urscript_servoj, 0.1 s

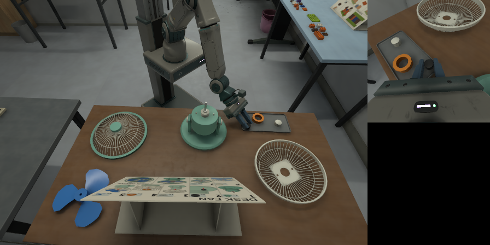R joints 19 43 4 111 148 28 14, 696 -112 769, 80 6 -60, 8 -100 0, 24. Torso joints 393. Base. Camera 874 -643 1430, -46 39 -79, 68 74 -3
servoj([0.3231, 0.7421, 0.0689, 1.9359, 2.5905, 0.4894, 0.2428])
rq_move(198)
set_torso([0.393])
set_base([0.000, 0.000, 0.0000])

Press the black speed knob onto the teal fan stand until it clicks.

servoj([0.3229, 0.7443, 0.0685, 1.9350, 2.5906, 0.4905, 0.2426])
rq_move(221)
set_base([0.000, 0.000, -0.0005])
